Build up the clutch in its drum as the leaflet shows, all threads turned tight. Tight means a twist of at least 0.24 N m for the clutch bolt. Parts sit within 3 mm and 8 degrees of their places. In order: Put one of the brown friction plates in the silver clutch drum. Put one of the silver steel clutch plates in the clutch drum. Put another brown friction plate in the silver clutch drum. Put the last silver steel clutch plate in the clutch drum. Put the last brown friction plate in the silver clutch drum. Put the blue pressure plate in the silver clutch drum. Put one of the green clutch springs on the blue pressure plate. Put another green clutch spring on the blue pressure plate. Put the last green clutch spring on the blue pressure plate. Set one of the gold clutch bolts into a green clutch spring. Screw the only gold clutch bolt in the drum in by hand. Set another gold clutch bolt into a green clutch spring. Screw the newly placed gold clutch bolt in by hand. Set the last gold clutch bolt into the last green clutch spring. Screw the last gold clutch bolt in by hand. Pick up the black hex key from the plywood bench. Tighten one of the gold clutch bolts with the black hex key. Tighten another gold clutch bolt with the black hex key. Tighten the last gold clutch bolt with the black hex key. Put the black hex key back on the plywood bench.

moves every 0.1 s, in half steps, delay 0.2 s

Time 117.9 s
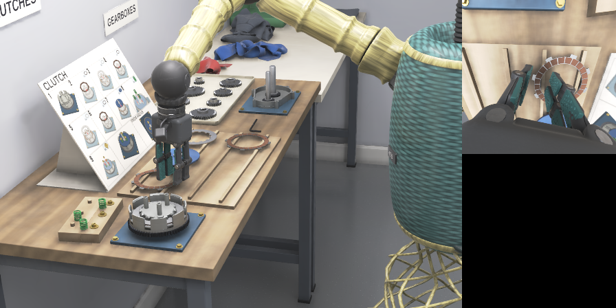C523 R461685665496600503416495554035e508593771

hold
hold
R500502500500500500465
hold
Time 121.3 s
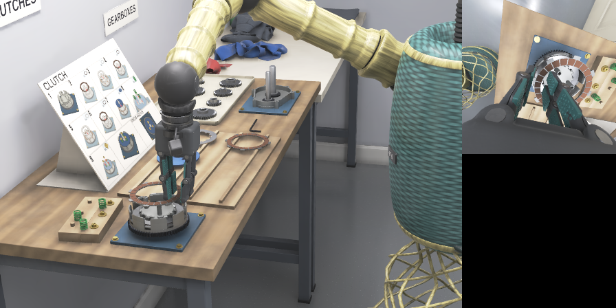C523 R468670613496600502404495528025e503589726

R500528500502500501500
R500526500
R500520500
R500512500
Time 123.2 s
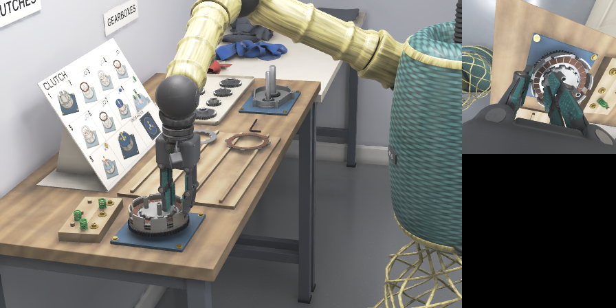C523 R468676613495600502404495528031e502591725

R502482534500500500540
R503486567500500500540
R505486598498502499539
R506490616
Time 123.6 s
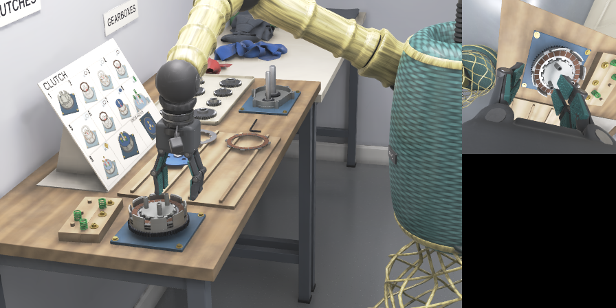C523 R468669616495600502404495528073e503588729

R506496624500500497500
R506500624
R505502625
R505506625502500497500
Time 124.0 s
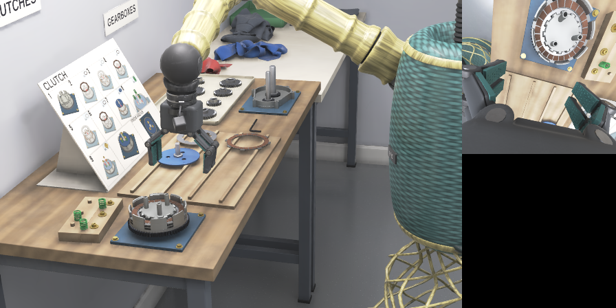C523 R469667637495600501404495529112e507586753

R505508628501500496500
R505508625
R506506626e547526609
R506508624501500498500
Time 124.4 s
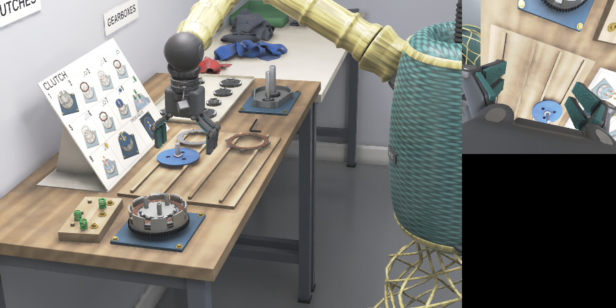C523 R470668668497600501404497528112e514588778

R506510624
R505510625
R506510626501500496500
R505512625
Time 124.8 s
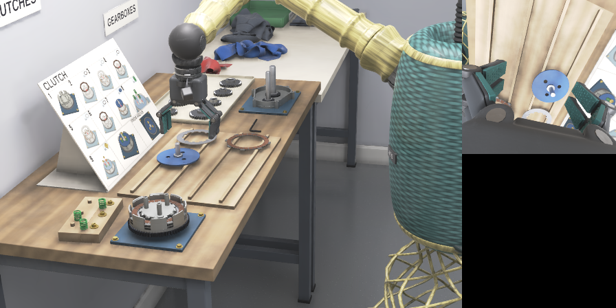C523 R471670695498600500404498528112e526595802

R504514622e564546582
R504514612
R503514597501502498500
R501512566
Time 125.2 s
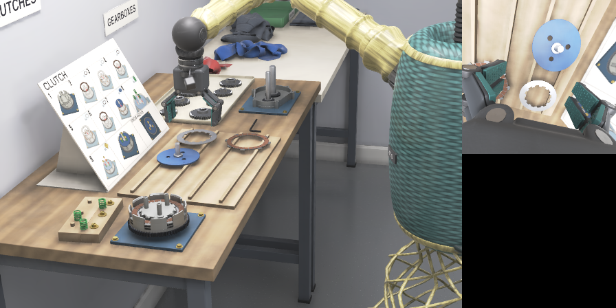C523 R471673722499600500404499528112e540603822

R501508536
R501504516
hold
hold
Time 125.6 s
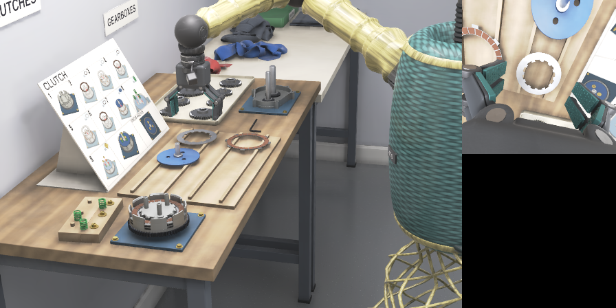C523 R472675738500600499404500529112e549609831

hold
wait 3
R500498497
hold
hold
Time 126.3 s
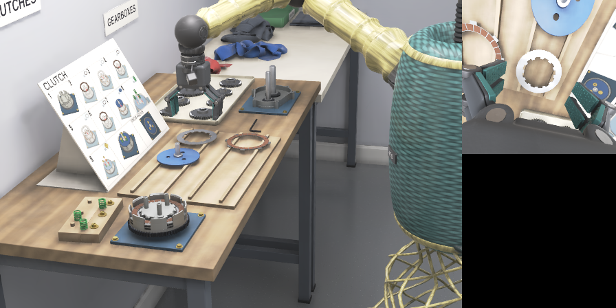C523 R472676739500600500404500529112e549609831

hold
R501508498
R500520500
R502534501
R502544501
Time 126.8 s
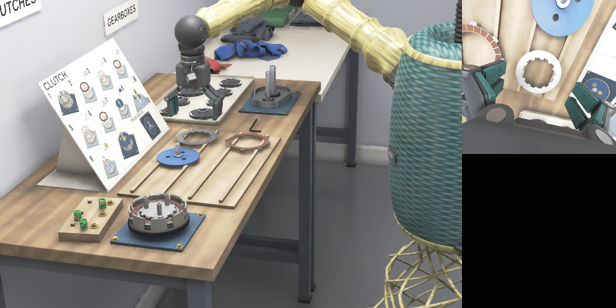C523 R472676738500600500404500529112e548610831

R502548501
R502546501
R502538501
R500526500
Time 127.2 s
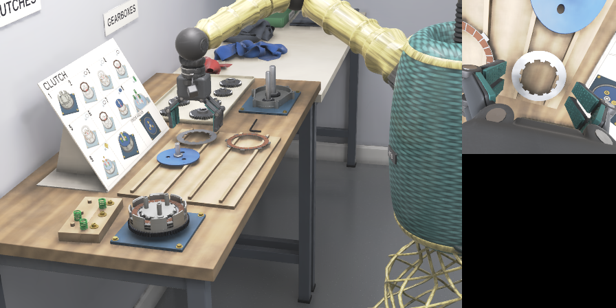C523 R472685739500600500404500529112e548612831

R500514500
R501506498
R501502498
hold
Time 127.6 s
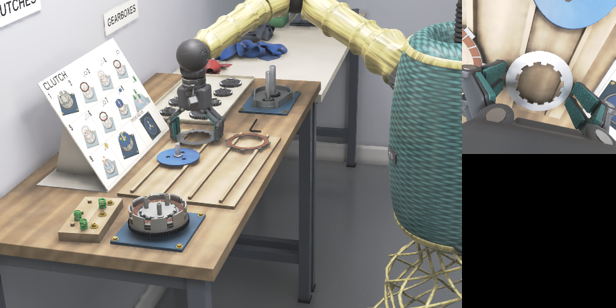C523 R472692739500600500404500529112e547614832

hold
R498498499500500500460
R500498500500500500460
R501500498500500500460
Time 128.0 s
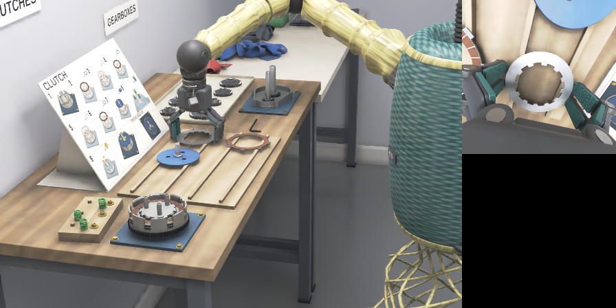C523 R472692739500600500404500529112e547614832

R501500498500500500490
R501500498500500500490
R500500500500500500490
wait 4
R501492498
R501482498
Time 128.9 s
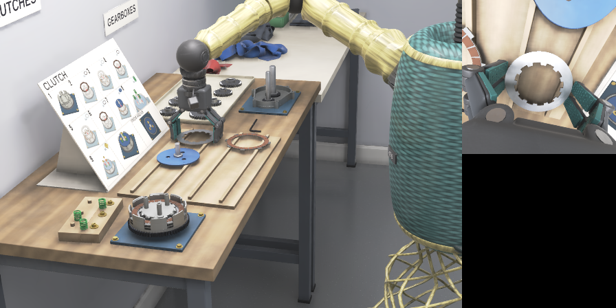C523 R472692739500600500404500529109e547614832

R500472497
R500468497e501494498
R499470487e495494494
R496472472
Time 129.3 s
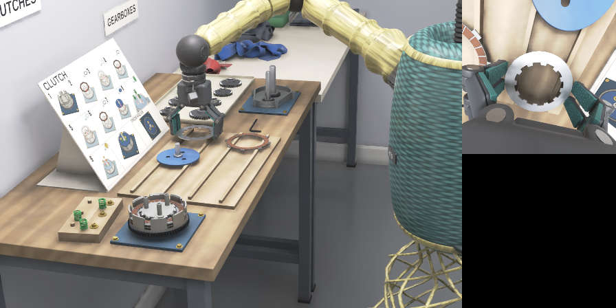C523 R472688739500600500404500529109e547613832

R493460442
R488448415500502500500
R486458391
R483476378500502500500
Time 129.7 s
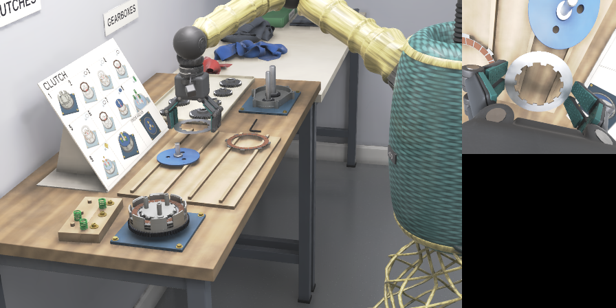C523 R471680730500600500404500529109e544609828

R482486375500504500500e426468411
R482488375
R482490375499502502500
R482490373499502502500
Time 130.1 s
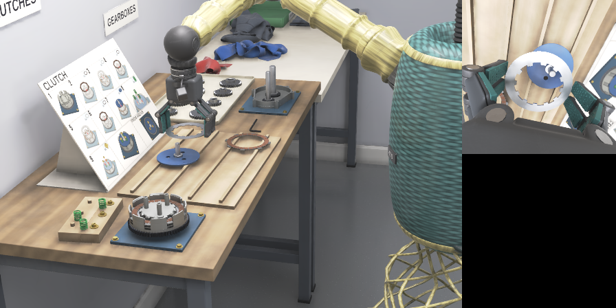C523 R467674704501600501405500532109e529599809

R482490373499502502500
R484492374499502502500
R481494377499504502500
R481492377
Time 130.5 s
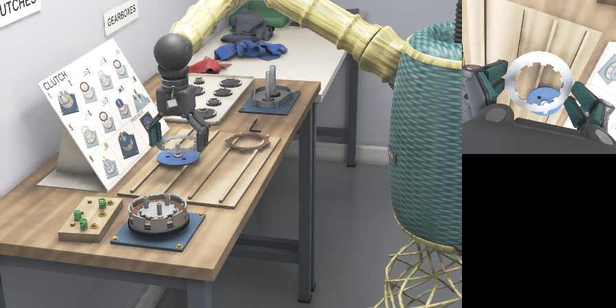C523 R464673676501600501406500533109e516593786

R482492375497502500500
R482496373499502502500
R481500374499504502500
R482504375
